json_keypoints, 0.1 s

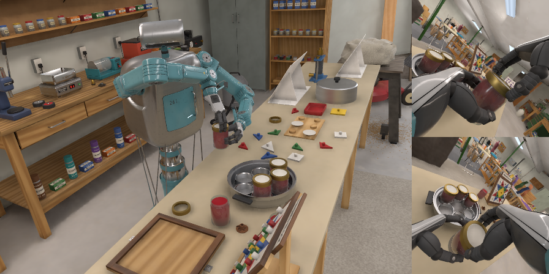R 449 -42 227, 0 0 -100, 86 -51 0, 65, tips 16 6 124, 24 87 125, 6 86 126. L 451 -35 167, -25 -96 -9, -97 25 0, 62, tips 15 -8 125, 24 -85 125, 6 -85 125. Base. Camera 1367 -979 818, -66 61 -44, 70 70 -8
{"right": {"points": [448.8, -42.6, 347.1, 412.6, -20.0, 227.1, 485.8, -64.0, 227.1], "thumb": [15.6, 5.9, 124.5], "index": [24.2, 86.5, 125.2], "middle": [6.3, 86.1, 125.8]}, "left": {"points": [480.9, 81.0, 177.4, 411.3, -24.5, 166.6, 491.2, -45.0, 166.5], "thumb": [15.1, -7.8, 124.5], "index": [23.9, -85.2, 125.3], "middle": [6.1, -85.3, 125.1]}, "base": [0.0, 0.0, 0.000]}

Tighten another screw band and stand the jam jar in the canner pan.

{"right": {"points": [447.9, -42.2, 348.1, 422.5, -17.8, 228.1, 473.0, -67.4, 228.2], "thumb": [19.2, 41.0, 119.4], "index": [22.1, 67.2, 123.5], "middle": [6.3, 69.4, 122.5]}, "left": {"points": [476.1, 81.5, 177.4, 417.2, -28.0, 166.6, 483.6, -42.6, 166.5], "thumb": [17.2, -42.7, 117.7], "index": [22.7, -67.6, 123.6], "middle": [5.5, -66.7, 121.2]}}
